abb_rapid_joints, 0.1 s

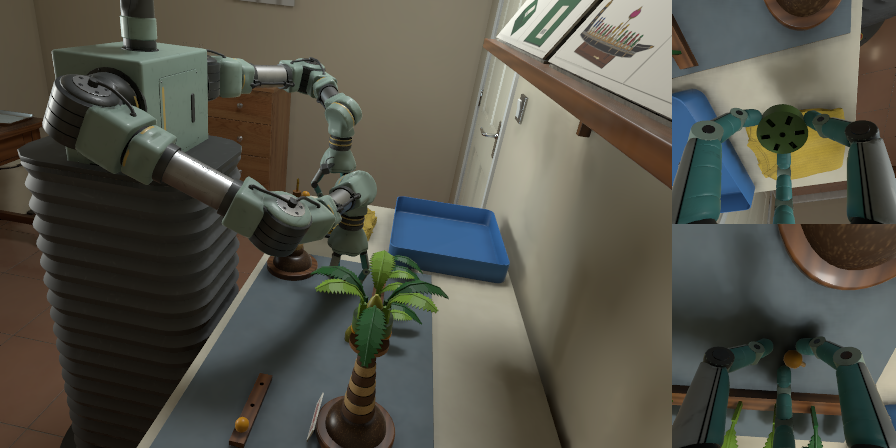R joints 65 0 -84 76 -152 111 156, 473 67 27, -1 -3 -100, 46 89 -4, 32, tips 0 -23 147, 21 12 146, -21 12 146. L joints 89 61 -100 123 -126 97 -129, 401 292 140, 0 -1 -100, -95 -30 0, 54, tips 0 34 146, 32 -19 146, -30 -17 146. Torso joints 430. Base. Camera 571 -909 648, -12 89 -43, 98 18 10
T_ROB_R: MoveAbsJ [64.8,0.1,-84.0,75.9,-152.1,111.2,155.7], vmax, fine, tool0;
T_ROB_R: g_MoveTo 32.1;
T_ROB_R: Set_thumb [0.0,-23.0,146.6];
T_ROB_R: Set_index [21.0,12.4,146.3];
T_ROB_R: Set_middle [-21.5,12.3,146.2];
T_ROB_L: MoveAbsJ [88.5,60.8,-99.6,123.1,-126.3,97.0,-129.1], vmax, fine, tool0;
T_ROB_L: g_MoveTo 54.3;
T_ROB_L: Set_thumb [0.0,33.9,146.2];
T_ROB_L: Set_index [31.8,-18.5,146.3];
T_ROB_L: Set_middle [-30.0,-17.5,146.3];
Set_torso [430.3];
Set_base [0.0,0.0,0.0];

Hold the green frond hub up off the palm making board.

T_ROB_R: MoveAbsJ [64.8,0.1,-84.0,76.0,-152.1,111.2,155.8], vmax, fine, tool0;
T_ROB_R: g_MoveTo 24.5;
T_ROB_R: Set_thumb [0.0,-18.6,146.6];
T_ROB_R: Set_index [17.1,10.4,146.3];
T_ROB_R: Set_middle [-17.5,10.4,146.2];
T_ROB_L: g_MoveTo 39.3;
T_ROB_L: Set_thumb [0.0,30.9,145.2];
T_ROB_L: Set_index [26.1,-15.8,145.3];
T_ROB_L: Set_middle [-25.8,-15.2,145.2];
Set_base [0.0,-0.1,0.0];
